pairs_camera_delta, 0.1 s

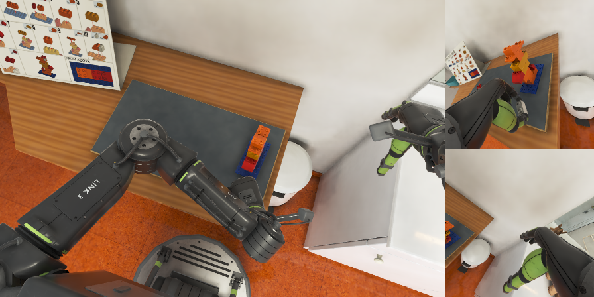R 312 -12 540, 0 36 93, 32 -88 34, 96, tips 15 -12 123, 21 106 124, 4 106 125, -13 107 122, -28 104 102. L 69 125 757, 4 26 96, 28 92 -26, 15, tips 15 -26 124, 15 -67 125, 7 -45 62, -10 -42 56, -22 -42 50. Base. Camera 1563, 0 -36 -93

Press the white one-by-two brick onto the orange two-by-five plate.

R: position x=+0 y=+0 z=+0 | L: position x=+0 y=-2 z=-3 rotation rx=+0.0 ry=+0.6 rz=+1.6 grip=-15 thumb thumb_x=+2 thumb_y=-16 thumb_z=-5 index index_x=+2 index_y=+16 index_z=-5 middle middle_x=+0 middle_y=+0 middle_z=+0 ring ring_x=+0 ring_y=+1 ring_z=+1 little little_x=+0 little_y=+0 little_z=+0 | base forward=+0 left=+0 turn_left=+0.0
